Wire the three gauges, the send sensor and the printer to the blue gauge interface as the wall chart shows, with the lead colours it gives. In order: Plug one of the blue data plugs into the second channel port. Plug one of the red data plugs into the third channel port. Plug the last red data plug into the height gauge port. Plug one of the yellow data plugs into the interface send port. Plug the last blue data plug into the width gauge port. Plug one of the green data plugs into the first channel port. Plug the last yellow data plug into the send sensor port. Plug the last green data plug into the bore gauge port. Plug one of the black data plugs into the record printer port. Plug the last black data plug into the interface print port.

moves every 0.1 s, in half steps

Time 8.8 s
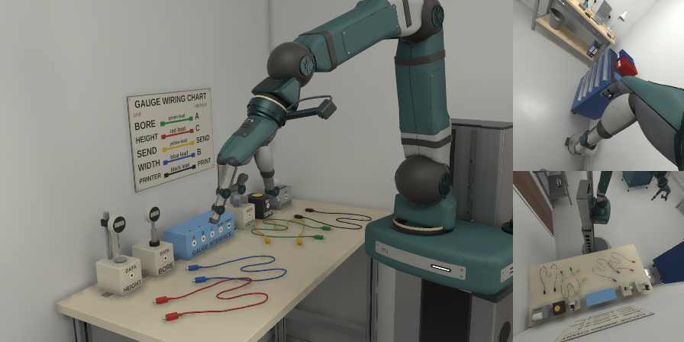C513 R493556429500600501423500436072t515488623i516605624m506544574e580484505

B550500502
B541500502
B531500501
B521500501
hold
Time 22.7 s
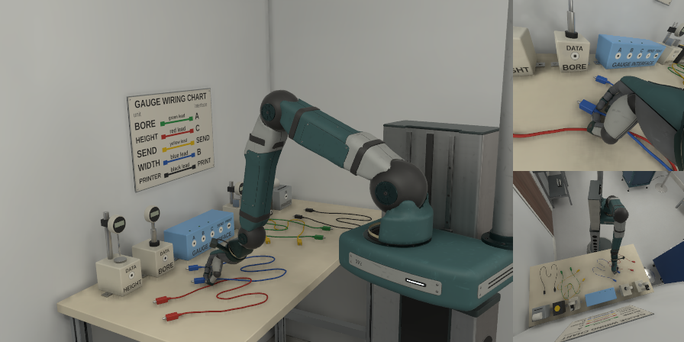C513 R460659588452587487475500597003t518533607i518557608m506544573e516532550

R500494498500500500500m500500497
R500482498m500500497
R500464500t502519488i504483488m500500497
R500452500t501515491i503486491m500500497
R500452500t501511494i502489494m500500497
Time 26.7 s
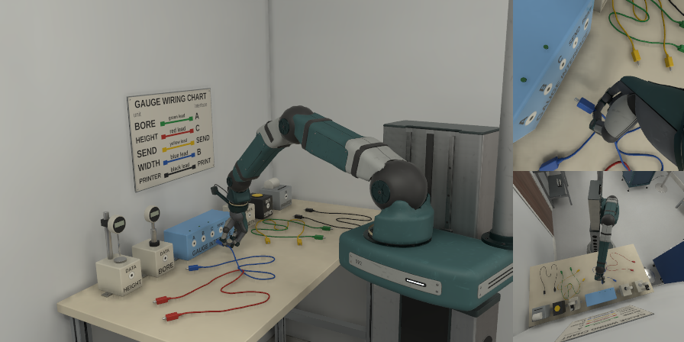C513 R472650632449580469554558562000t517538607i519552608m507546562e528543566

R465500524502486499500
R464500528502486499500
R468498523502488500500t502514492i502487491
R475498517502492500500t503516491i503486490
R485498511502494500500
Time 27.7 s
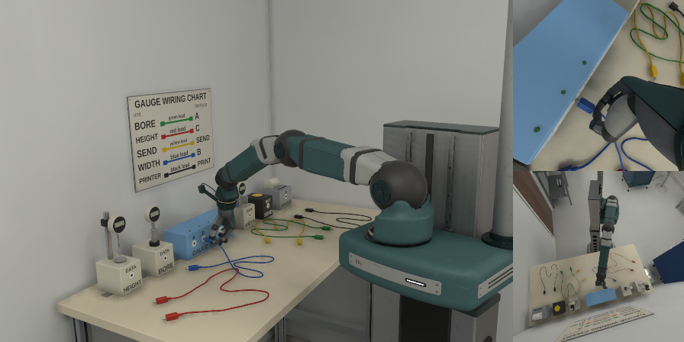C513 R463649639454581464547557568000t517538607i519552609m507546562e524558568

Rt502515491i503486490
Rt503517489i504484488
Rt504519488i504483487
Rt504521486i504481485
Rt505523484i505480483
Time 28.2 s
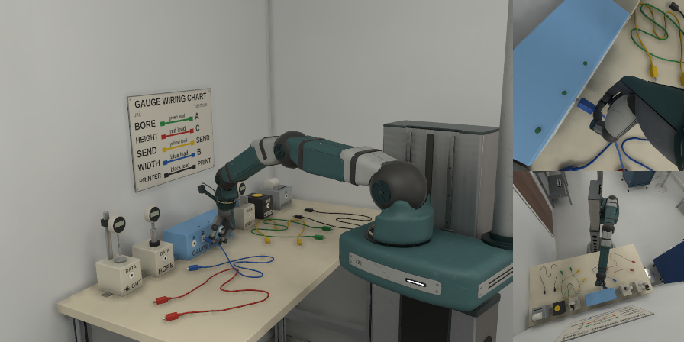C513 R463650639454581464547557568000t516538607i519552608m507546562e524559568

R497494503
R495490505
R490490506
R488492507
R487494509
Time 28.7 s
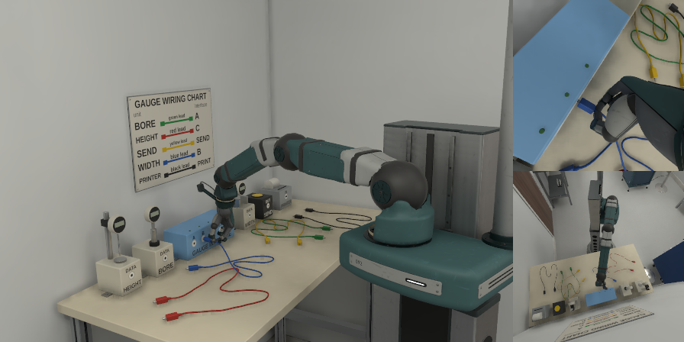C513 R462648639454581464547557568000t516539607i519552608m507546562e524561568

R485494509
R485494511502498500500
R487496509
hold
hold
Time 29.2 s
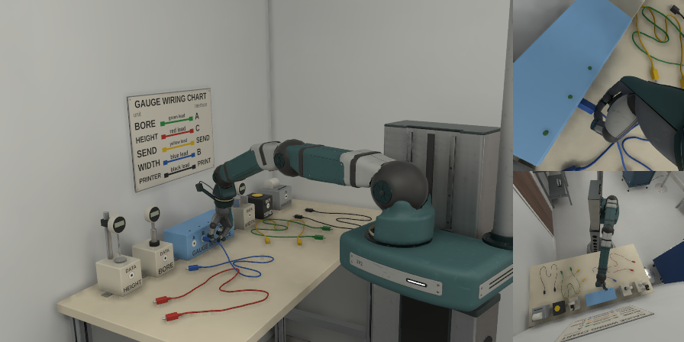C513 R461648640454581464547557568000t515539607i519552608m507546562e524565568

R493496504
R496498501
R498498500
R500498498
R502498499500500500500
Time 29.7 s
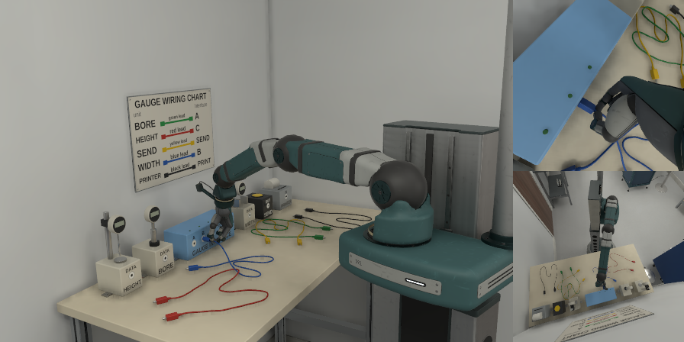C513 R461648640454581464546557568000t516539607i519552608m507546562e524562568

R502500499
hold
hold
R498498500
R496498501t505522484
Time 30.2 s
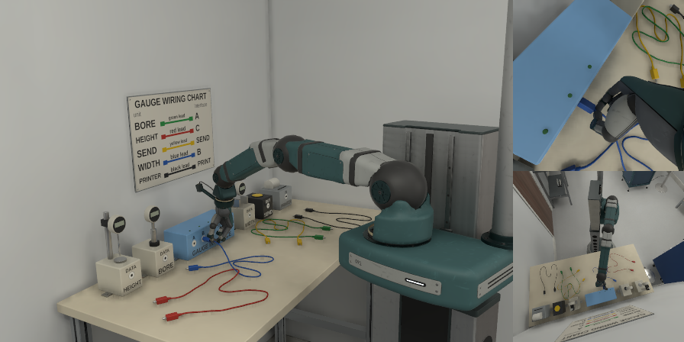C513 R461648640454581464547557568000t516539607i519552608m507546562e524562568

Rt504516489i504486489m500499503
Rt502503498i500499496m500499504
Rt502494500i499509499m500499510
Rt502492501i499511499m500499505
Rt502491502i499510501m500500503
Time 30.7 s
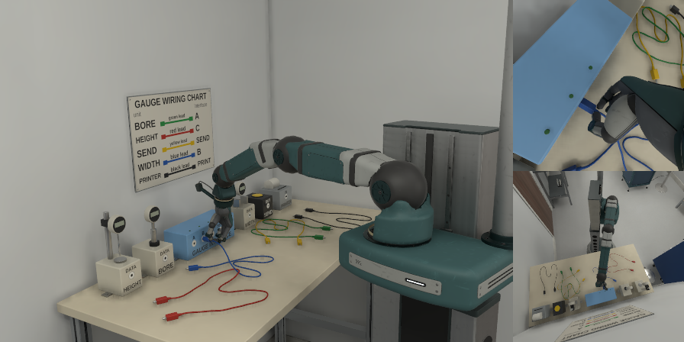C513 R461648640454581464547557568004t517533607i518561607m507544570e524562568

Rt500495500i499504501m500500502
Rm500500504
Rt500501499i500499500
R505492503
R511484507500502500500t500501500
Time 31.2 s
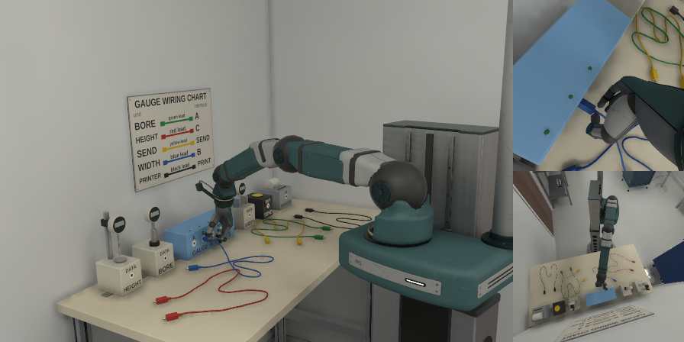C513 R461647640454581464547557568008t518531606i518563608m507544574e524562568

R518472509500504500500
R528466505500504500500
R541464494500504500500
R550466480500504500500
R554468472500506500500
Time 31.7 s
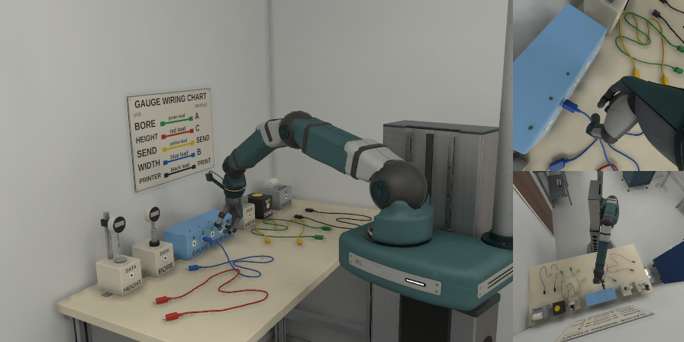C513 R471639639452581467549556566008t518531607i518563608m507544574e528546568

R552472472
R543478476498504500500
R533482482
R519490490
hold
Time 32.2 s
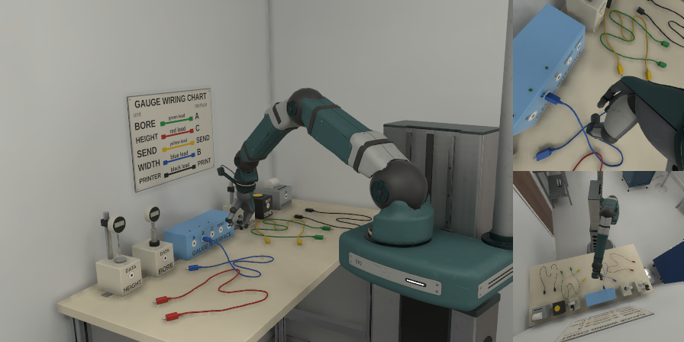C513 R479634634451581468551556565008t518531607i518563608m507544574e533532564

hold
hold
R495498488504496501500t500497500i500502500
R486496474507490504500
R476494455511482505500
